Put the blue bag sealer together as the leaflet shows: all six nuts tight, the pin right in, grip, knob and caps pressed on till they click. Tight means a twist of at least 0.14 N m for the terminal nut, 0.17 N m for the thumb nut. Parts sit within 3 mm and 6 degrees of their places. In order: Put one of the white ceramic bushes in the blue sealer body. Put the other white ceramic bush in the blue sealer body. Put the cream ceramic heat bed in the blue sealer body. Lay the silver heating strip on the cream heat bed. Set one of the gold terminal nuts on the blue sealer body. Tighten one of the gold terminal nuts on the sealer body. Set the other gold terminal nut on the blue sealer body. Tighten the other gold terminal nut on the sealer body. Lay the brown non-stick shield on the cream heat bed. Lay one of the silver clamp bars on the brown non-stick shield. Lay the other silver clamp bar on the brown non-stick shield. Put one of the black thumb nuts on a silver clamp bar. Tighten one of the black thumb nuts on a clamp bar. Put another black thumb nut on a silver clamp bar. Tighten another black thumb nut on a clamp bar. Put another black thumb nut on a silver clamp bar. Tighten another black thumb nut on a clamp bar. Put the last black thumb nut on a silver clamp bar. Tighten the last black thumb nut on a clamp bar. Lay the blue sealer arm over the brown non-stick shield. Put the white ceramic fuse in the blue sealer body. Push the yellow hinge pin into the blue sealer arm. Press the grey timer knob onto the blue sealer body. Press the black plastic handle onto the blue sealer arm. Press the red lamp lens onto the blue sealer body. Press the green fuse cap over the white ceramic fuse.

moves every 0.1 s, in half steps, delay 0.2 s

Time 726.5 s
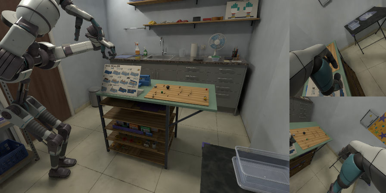C525 R418511486499600500600501498119t521486652i530630654m506630655e355529404 L427555555500600500404500528007t524462633i526422635m509446593e371533669

B503537500
B503535500
B502534500
B502533500
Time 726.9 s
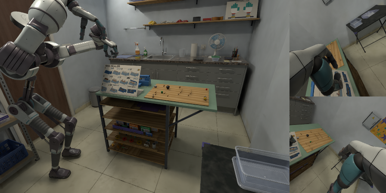C525 R419511502499600500600501498119t521486652i530630654m506630655e356529420 L429555571500600500404500528007t524462633i526422635m509446593e372533685

B502531499
B502528499
B502526500
B502525500
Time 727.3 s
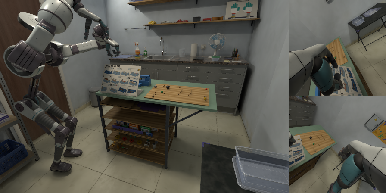C525 R420511516499600500600501498119t521486652i530630654m506630655e358529434 L430555585500600500404500528007t524462633i526422635m509446593e374533699

B502523500
B502520500
B501517500
B501514500
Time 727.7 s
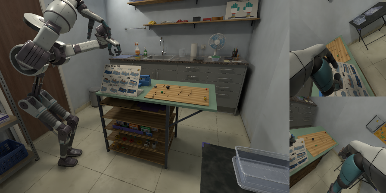C525 R421511527499600500600501498119t521486652i530630654m506630655e358529445 L431555596500600500404500528007t524462633i526422635m509446593e375533710

B501512500
B501509500
B500507500
hold
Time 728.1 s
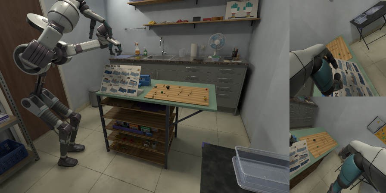C525 R422511534499600500600501498119t521486652i530630654m506630655e359529452 L432555603500600500404500528007t524462633i526422635m509446593e376533717

B500502500
B500502499
L501500498 B500503498
B500506497
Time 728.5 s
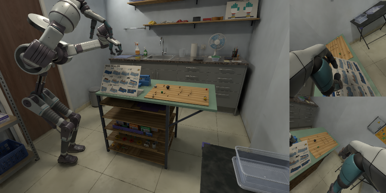C525 R422511536499600500600501498119t521486652i530630654m506630655e359529453 L432555604500600500404500528007t524462633i526422635m509446593e375533718

B500509496
B500511495
B501513494
B501515493
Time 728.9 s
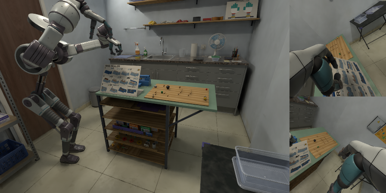C525 R422511536499600500600501497119t521486652i530630654m506630655e358529455 L432555605500600500404500529007t524462633i526422635m509446593e377533720

B500517492
B500519492
B501521491
B501522490
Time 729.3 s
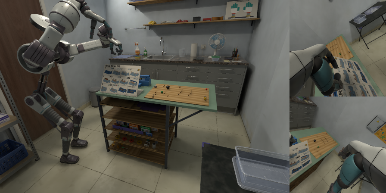C525 R421511539499600500600501495119t521486652i530630654m506630655e356529459 L433555608500600500405500531007t524462633i526422635m509446593e379533723

B501524488
B501526487
B501529487
B500530487
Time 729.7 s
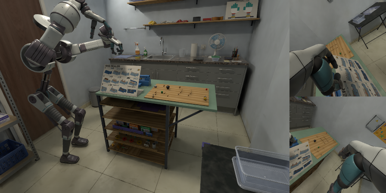C525 R420511544499600500600501492119t521486652i530630654m506630655e352529466 L434555612500600500406500534007t524462633i526422635m509446593e384533729

B500531486
B501533485
B501534484
B501535483
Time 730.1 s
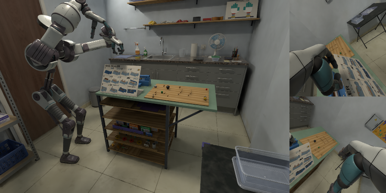C525 R418511550499600500599501488119t521486652i530630654m506630655e348529475 L435555618500600500407500538007t524462633i526422635m509446593e390533737

B501536483
B502538483
B502539483
B501539482
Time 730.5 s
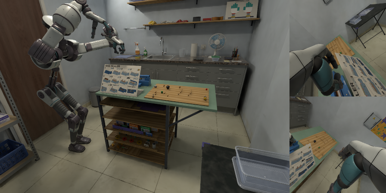C525 R417511557499600500599501483119t521486652i530630654m506630655e343529486 L437555624500600500409500542007t524462633i526422635m509446593e398533745

B501539482
B501540481
B501541481
B501541481
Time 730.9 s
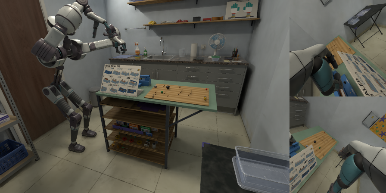C525 R416511566499600500598501478119t521486652i530630654m506630655e338529498 L439555632500600500412500547007t524462633i526422635m509446593e407533755

B502541481
B502541481
B502542481
B501541481
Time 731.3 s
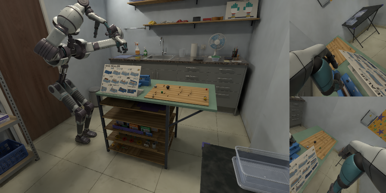C525 R415511575500600500596501473119t521486652i530630654m506630655e334529512 L442555639500600500414500552007t524462633i526422635m509446593e417533763

B501541481
B501540482
B501540482
B501539482
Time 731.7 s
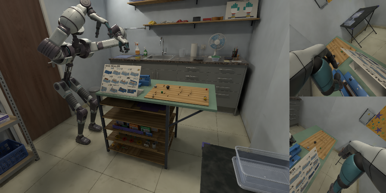C525 R415511584500600500594501467119t521486652i530630654m506630655e330529525 L446555646500600500418500557007t524462633i526422635m509446593e428533772

B502538482
B502537483
B501536483
B501535484
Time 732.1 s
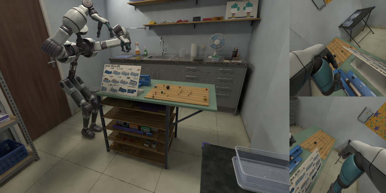C525 R416511592500600500593501462119t521486652i530630654m506630655e328529538 L450555653500600500421500561007t524462633i526422635m509446593e438533780

B501534484
B501533485
B501532485
B501530486
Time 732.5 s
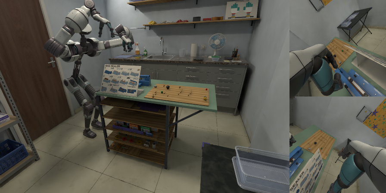C525 R416511600500600501591501458119t521486652i530630654m506630655e326529550 L453555659500600500424500565007t524462633i526422635m509446593e448533786

B501528487
B500526488
B500524489
B501523490
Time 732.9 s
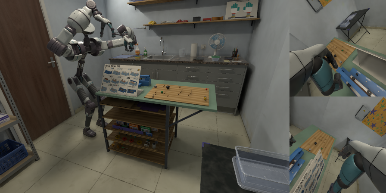C525 R418511606500600500589501454119t521486652i530630654m506630655e325529561 L457555664500600500427500568007t524462633i526422635m509446593e457533791

B501521491
B500519491
B500517492
B500515493
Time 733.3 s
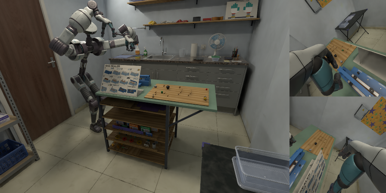C525 R418511611500600501587501451119t521486652i530630654m506630655e324529568 L459555667500600500429500570007t524462633i526422635m509446593e463533794

B501512494
B501510495
B500508496
B500506498
